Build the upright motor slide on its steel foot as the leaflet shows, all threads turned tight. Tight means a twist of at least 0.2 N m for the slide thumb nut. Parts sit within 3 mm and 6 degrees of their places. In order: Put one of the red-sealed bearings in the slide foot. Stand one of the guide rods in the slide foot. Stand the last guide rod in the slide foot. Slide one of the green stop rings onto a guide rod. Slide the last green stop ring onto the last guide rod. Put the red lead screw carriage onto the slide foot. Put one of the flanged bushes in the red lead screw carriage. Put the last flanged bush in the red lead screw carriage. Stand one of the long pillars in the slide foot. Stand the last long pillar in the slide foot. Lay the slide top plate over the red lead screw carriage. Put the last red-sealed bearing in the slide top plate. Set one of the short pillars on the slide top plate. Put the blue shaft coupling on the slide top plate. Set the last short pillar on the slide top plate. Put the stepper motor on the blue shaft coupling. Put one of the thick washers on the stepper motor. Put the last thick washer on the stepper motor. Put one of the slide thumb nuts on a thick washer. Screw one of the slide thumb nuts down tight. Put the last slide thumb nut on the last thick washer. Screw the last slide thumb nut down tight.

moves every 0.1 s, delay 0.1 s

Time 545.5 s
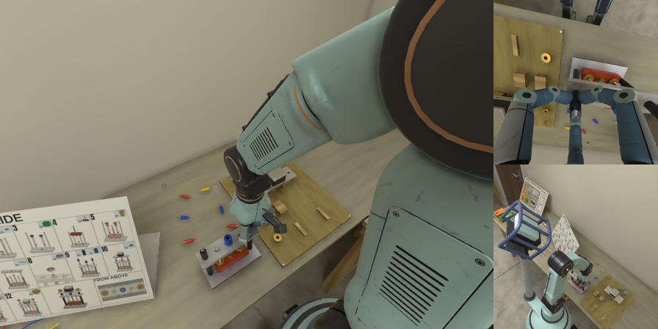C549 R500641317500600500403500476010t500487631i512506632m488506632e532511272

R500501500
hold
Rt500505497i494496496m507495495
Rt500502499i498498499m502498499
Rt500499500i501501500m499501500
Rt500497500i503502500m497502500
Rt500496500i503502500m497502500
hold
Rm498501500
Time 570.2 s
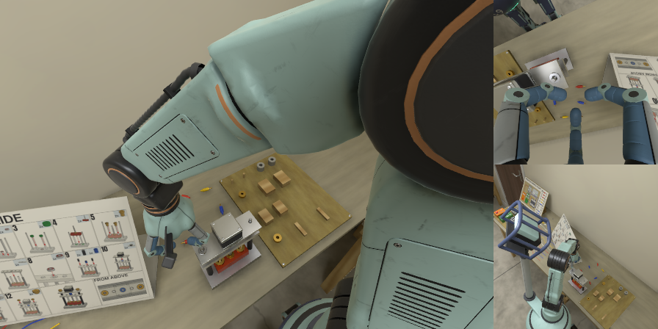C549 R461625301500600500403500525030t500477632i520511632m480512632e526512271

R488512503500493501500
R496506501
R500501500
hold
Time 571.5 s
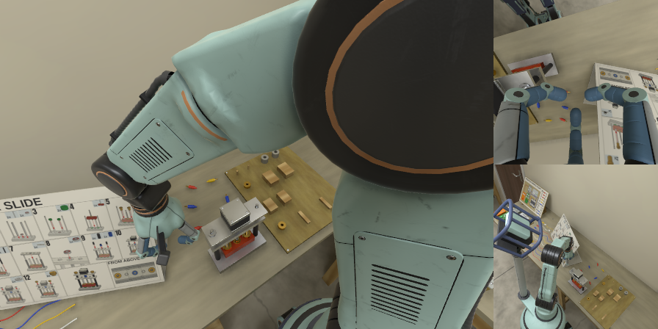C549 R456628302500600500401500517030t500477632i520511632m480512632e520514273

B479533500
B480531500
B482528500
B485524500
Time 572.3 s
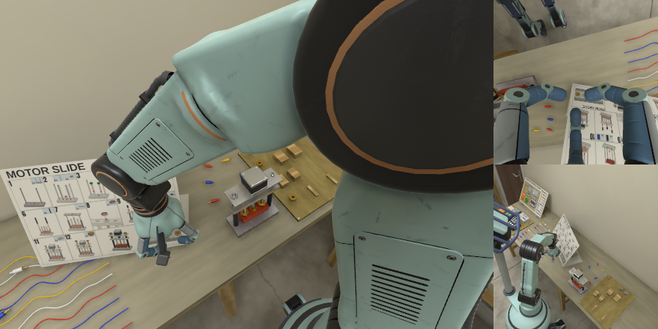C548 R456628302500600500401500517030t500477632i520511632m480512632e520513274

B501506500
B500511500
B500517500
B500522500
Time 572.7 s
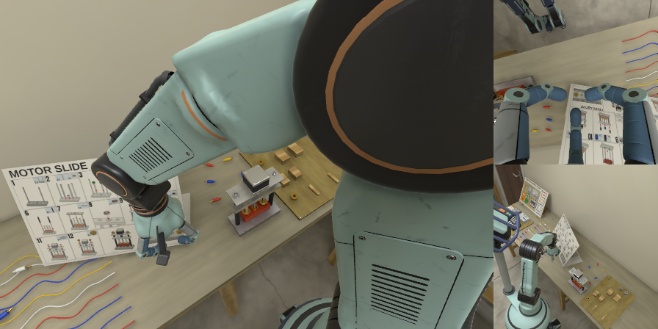C549 R456628302499600500401499517030t500477632i520511632m480512632e520514273

B500526500
B500529500
B500532500
B499534500
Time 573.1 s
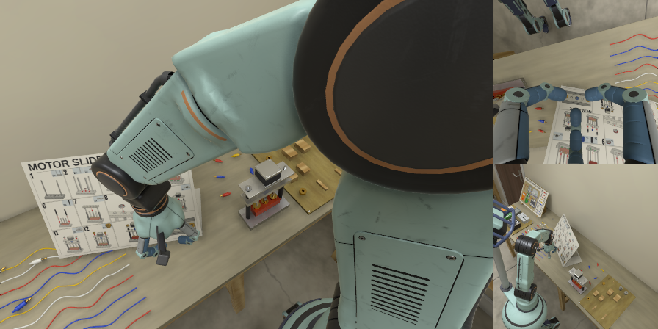C549 R456628302500600500401500517030t500477632i520511632m480512632e520514273

B499536501
B500536501
B500536500
B500535500
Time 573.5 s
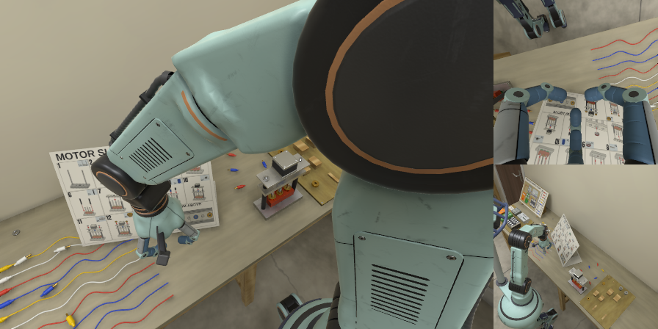C549 R456628302500600500401500517030t500477632i520511632m480512632e520514274

B500534500
B500532500
B500529500
B500526500
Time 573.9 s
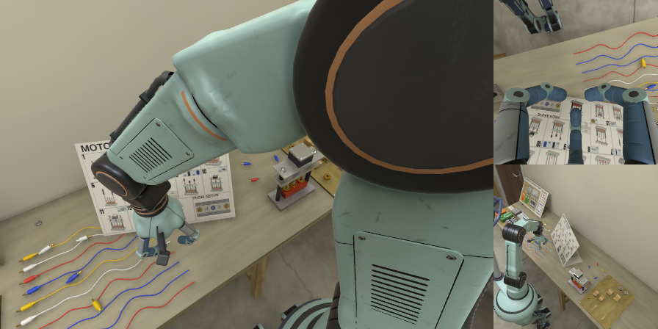C549 R456628302500600500401500517030t500477632i520511632m480512632e520514274

B500522500
B500517500
B500512500
B500508500
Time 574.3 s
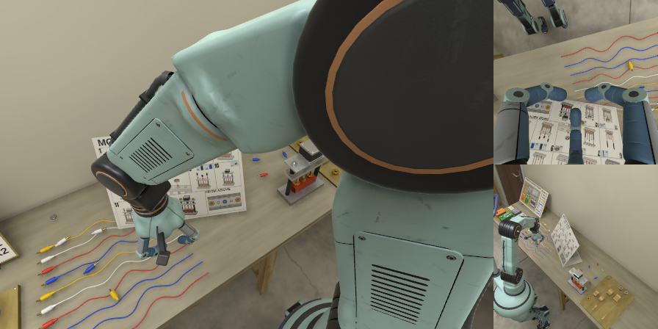C549 R456628302500600500401500517030t500477632i520511632m480512632e520514274

hold
B501503500
B503506500
B506512500
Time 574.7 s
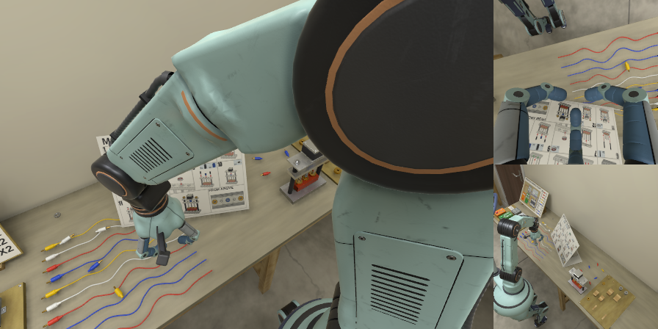C549 R456628302500600500401500517030t500477632i520511632m480512632e520514274

B508517500
B509521500
B511525500
B513529500
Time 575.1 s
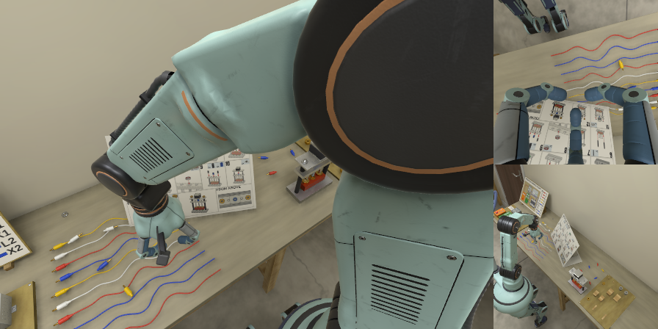C549 R456628302500600500401500517030t500477632i520511632m480512632e520514273

B514531500
B515533500
B516536500
B516537500
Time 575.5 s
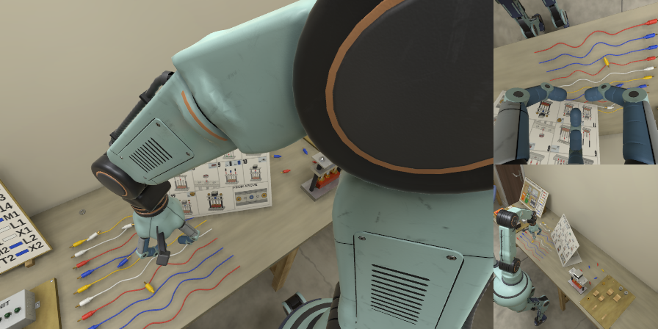C549 R456628302500600500401500517030t500477632i520511632m480512632e520514273

B516537500
B516536500
B516536500
B515535500
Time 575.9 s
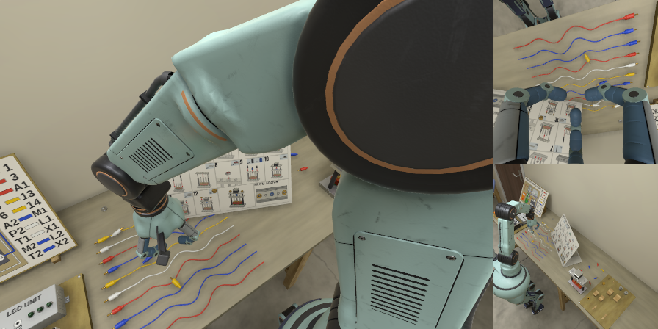C549 R456628302500600500401500517030t500477632i520511632m480512632e520514274

B515533500
B514530500
B512528500
B510524500
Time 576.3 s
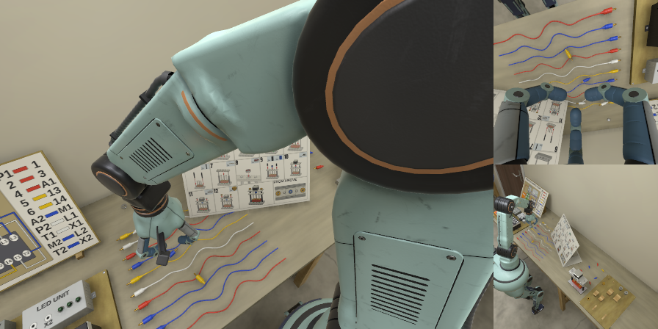C549 R456628302500600500401500517030t500477632i520511632m480512632e520514274

B509520500
B507516500
B505512500
B503507500
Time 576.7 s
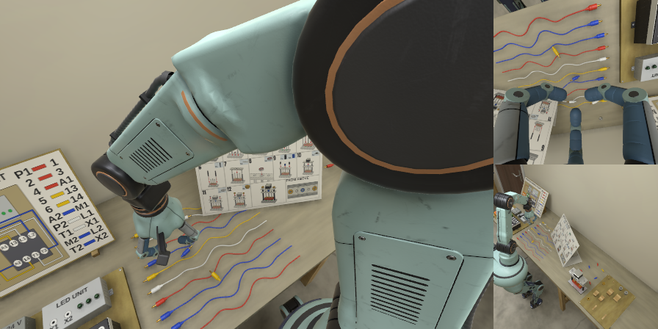C549 R456628302500600500401500517030t500477632i520511632m480512632e520514274

hold
hold
R496494506500498500500
R488491513500495500500
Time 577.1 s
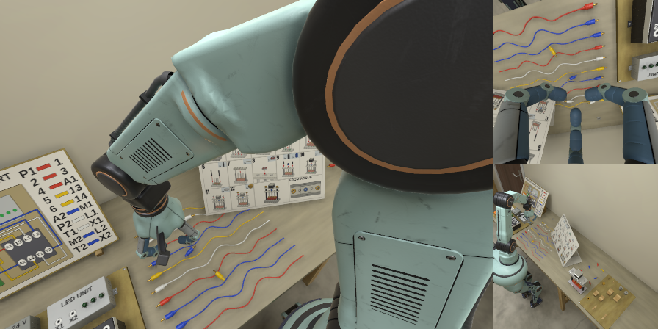C549 R456628302500600500401500517030t500477632i520511632m480512632e520514273

R478502523500491500500
R472516531500488500500
R468523536500487500500
R468524537500487500500
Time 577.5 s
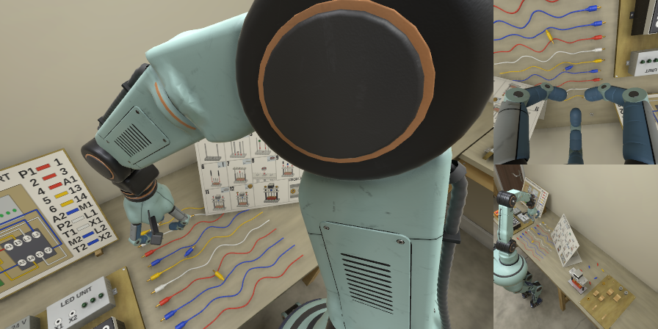C549 R448629311500600500400500504030t500477632i520511632m480512632e512517279

R468523536500487500500
R469523535501486501500
R468524536501486501500
R468523536501487501500
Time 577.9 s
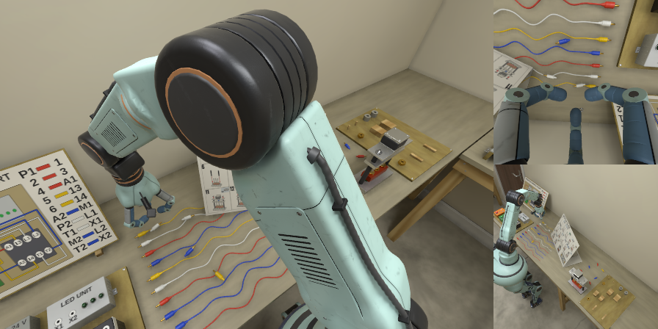C549 R434639327500600499401500484030t500477632i520511632m480512632e496529290

R468523535500487501500
R468523536500486501500
R468524536501486501500
R468524535501487501500
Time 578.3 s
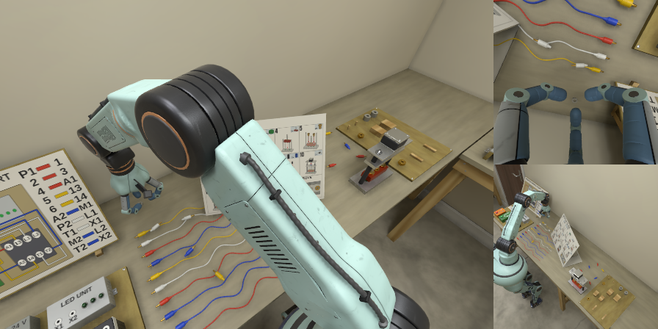C549 R420649342500600499407500464030t500477632i520511632m480512632e484546301

R470527533501488500500
R474530529501489500500
R483531519501493501500
R491528509501497501500
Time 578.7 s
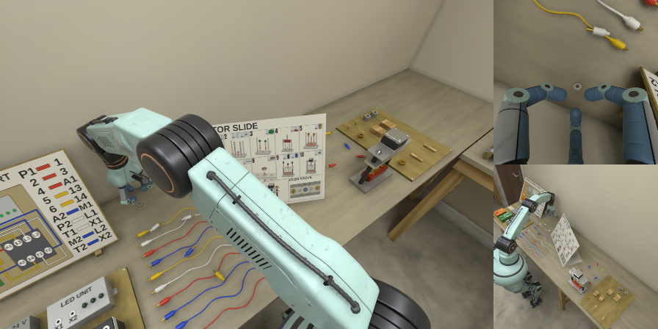C549 R407661356501600499415500447030t500477632i520511632m480512632e473570309

R497517503
R499506500500499501500
hold
R500500500
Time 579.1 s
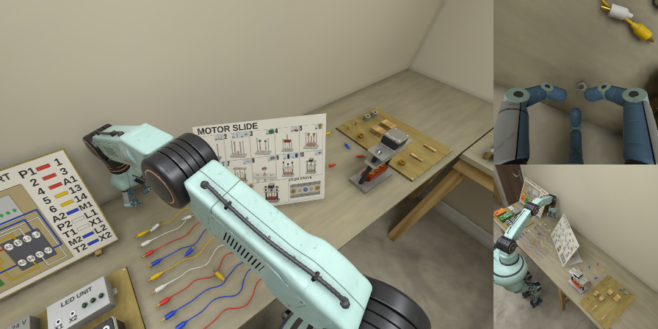C549 R405669359500600500417500445030t500477632i520511632m480512632e471578311

hold
hold
R499507497
R498514495
R498518494
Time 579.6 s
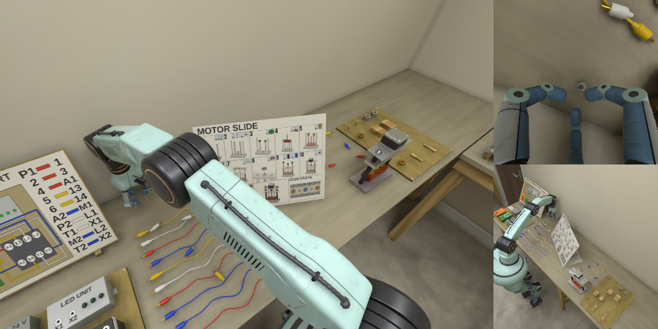C549 R404670358499600500417499445030t500477632i520511632m480512632e471578311

R498518495
R499514497
R500510499
hold
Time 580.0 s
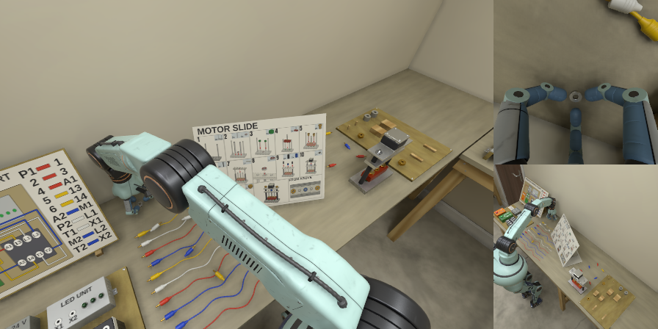C549 R404677356500600500417500444030t500477632i520511632m480512632e470582310

hold
Rm500500501
hold
R500501500
R500502500
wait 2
Rt500505501i496498501m504498501
hold
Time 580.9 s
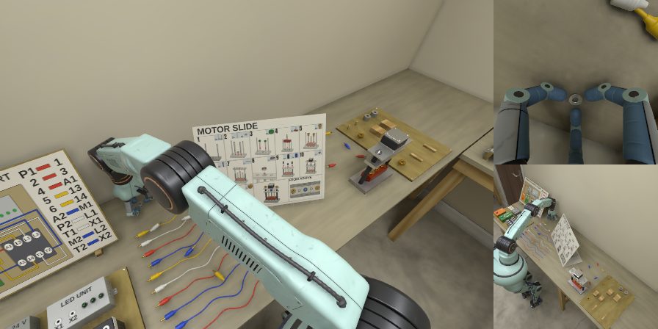C549 R403678356499600500417499445030t500477632i520511632m480511632e470582311

hold
R500503500t500504500i496497500m504497500
Ri496497500m504497500
Rt500503500i496498500m504497500
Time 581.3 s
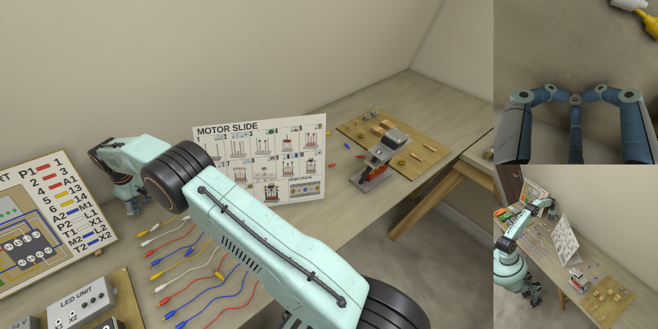C549 R403678356499600500417499445020t500482633i516509633m484509632e469583311

Rt500504500i496498500m504498500
Rt500501499i497499498m503499498
Rt500502498i496498497m504498497
hold
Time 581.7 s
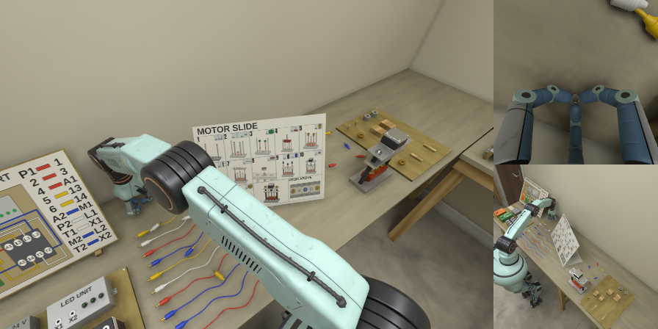C549 R403678356499600500417499445014t500485633i513508633m487507633e469583311

R502494500
R504480499
R509466498
R519458496t500503498i496497497m504498497
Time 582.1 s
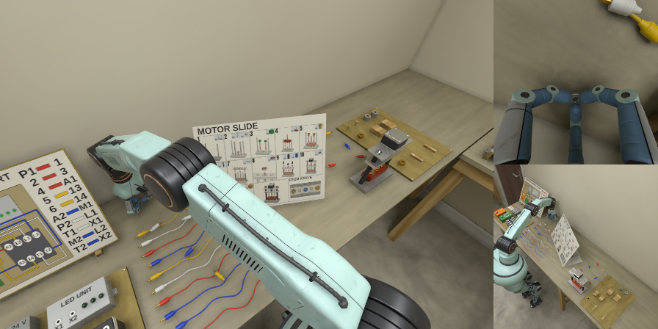C549 R404675356500600500417499445014t500484632i513507632m487507632e471579310

R530459494i495497497m505497497
R538465491t500504498i494496497
R544470491t500504497i494496496m506496496
R547473493t500505497i493496495m507496495
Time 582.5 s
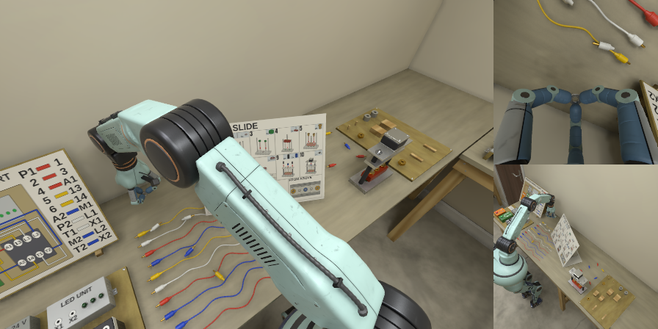C549 R416658354499600500417499445014t500484632i513507632m487507632e479557307

R547475496i492495495m508496495
R548475500t500506496i492495494m508495494
R548475504t500507496i491494494m509495494
R547476508t500507495i490494493m510495493
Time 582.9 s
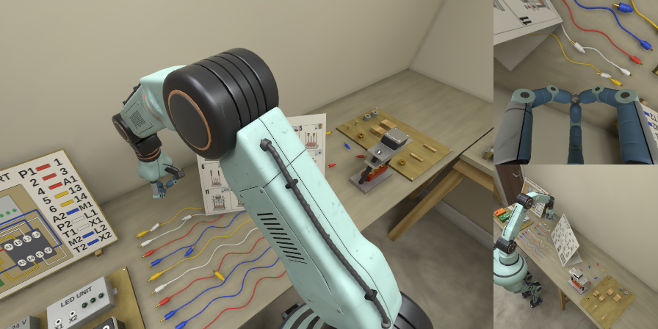C549 R437646352499600500417499445014t500484632i513507632m487507632e494539303

R547476511
R546476512t500508495i489493492m511494492
R546475512t500509494i488493491m512493491
R546475511
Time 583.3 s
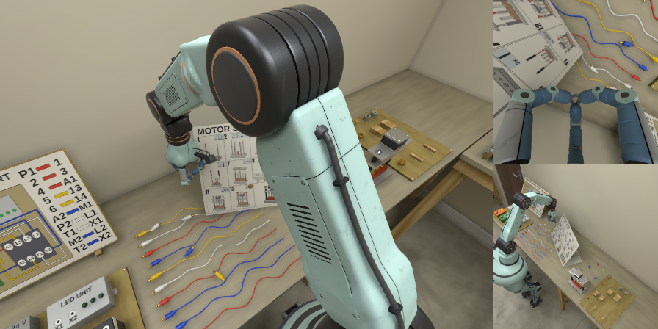C549 R458636356499600500417499445014t500484632i513507632m488507632e507529300

R546476511i487492490
R546476511
R546476512
R546476512
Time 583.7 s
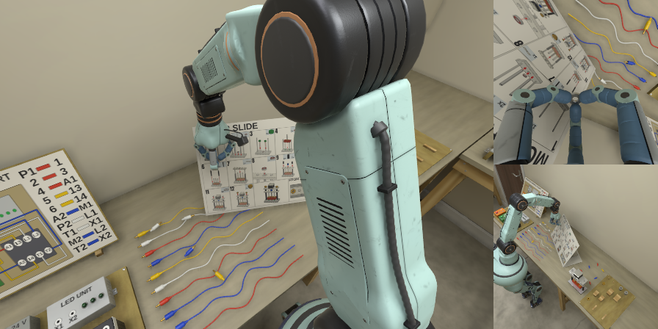C549 R478625362499600500417499445014t500484632i513507632m487507632e518522296

R546475512
R546475511
R546476511
R545477512
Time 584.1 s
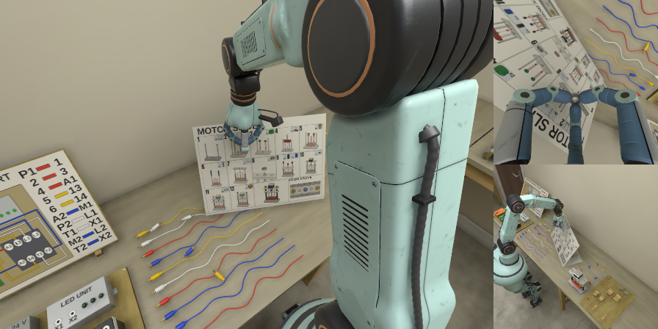C549 R498614367499600500417499445014t500484632i513507632m487507632e526518292

R540485510
R528500507
R516507504
R506505502
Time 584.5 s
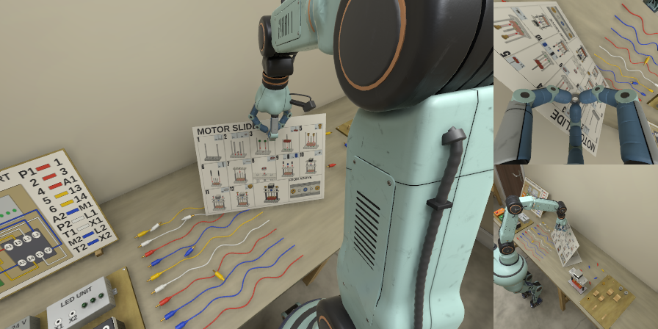C549 R515608371499600500417499444014t500484632i513507632m487507632e531517291

hold
hold
hold
hold
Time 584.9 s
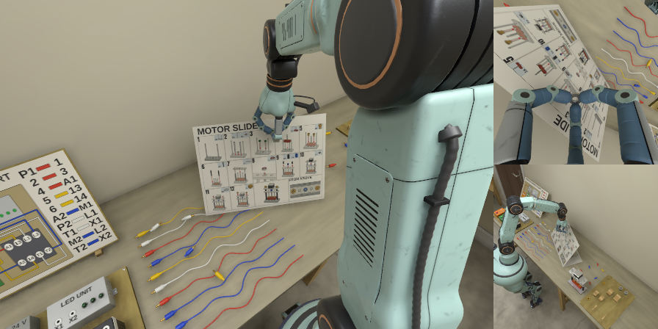C549 R517610372500600500417500444014t500484632i513507632m487507632e531517291

hold
R499500500
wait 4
B499497500
B498493500
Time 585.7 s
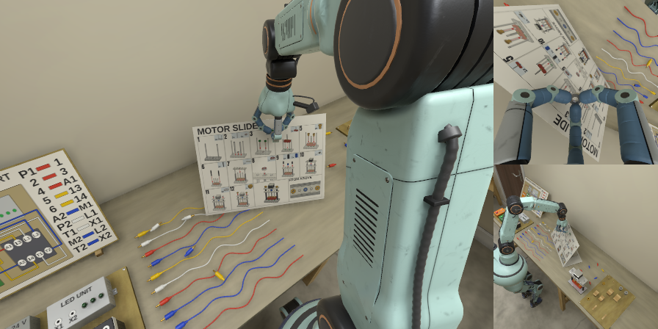C549 R517610372500600500417500444014t500484632i513507632m487507632e531517291

B496489500
Ri488491490 B494486500
B493482500
B493479500
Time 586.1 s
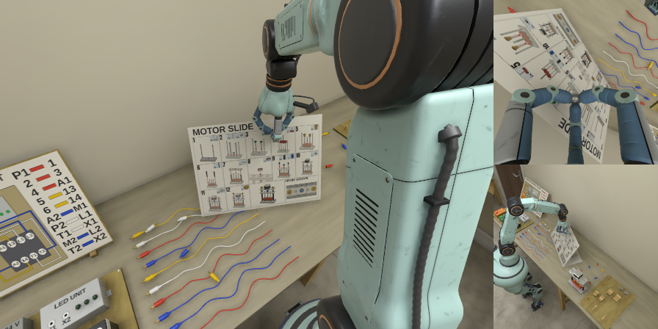C549 R517610372500600500417500444014t500484632i513507632m487507632e531517291

B492476500
B490473500
B489471500
B489469500
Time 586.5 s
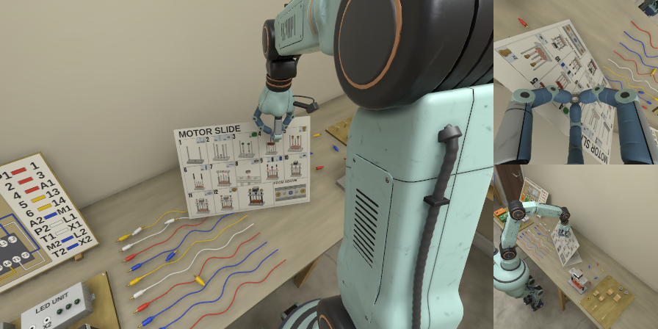C549 R517610372500600500417500445014t500484632i513507632m488507632e532517291

B488466500
B487465500
B486463500
B486463500
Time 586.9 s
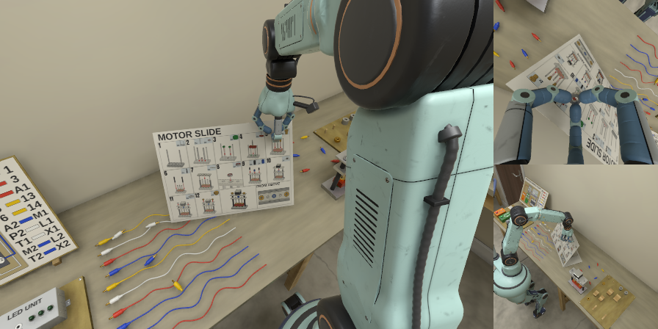C549 R517610372500600500417500445014t500484632i513507632m488507632e531517291

B486462500
B486461501
B487461501
B487462500
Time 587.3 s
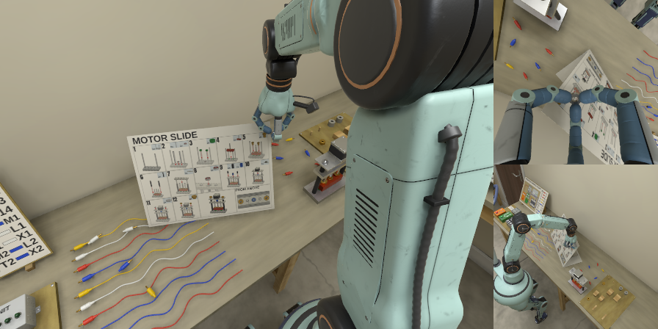C549 R517610372500600500417500444014t500484632i513507632m488507632e531517291

B486463500
B486464500
B487466500
B488467500
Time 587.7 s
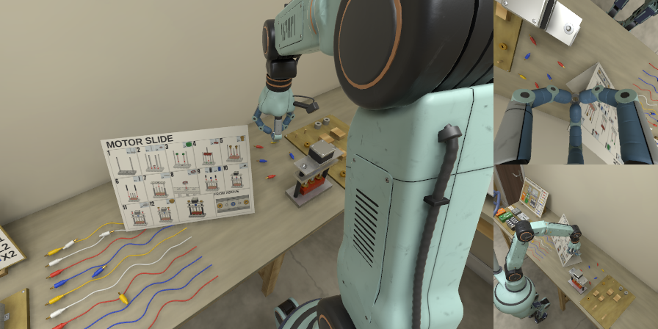C549 R517610372500600500417500444014t500484632i513507632m488507632e531517291

B489469500
B490472500
B491474500
B492477500
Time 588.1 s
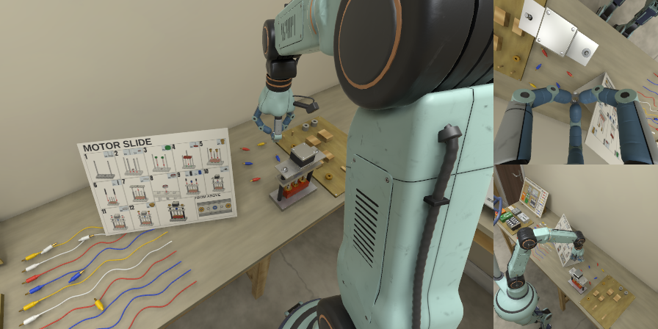C549 R516610372500600500417500444014t500484632i513507632m488507632e531517291

B493480500
B494484500
B495487500
B496490500
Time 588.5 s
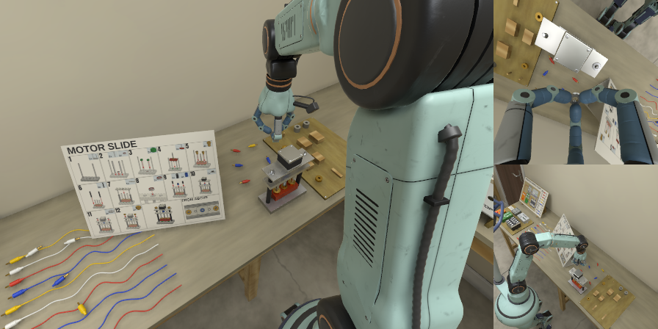C549 R516610372500600500417500444014t500484632i513507632m488507632e531517291

B498494500
hold
hold
hold
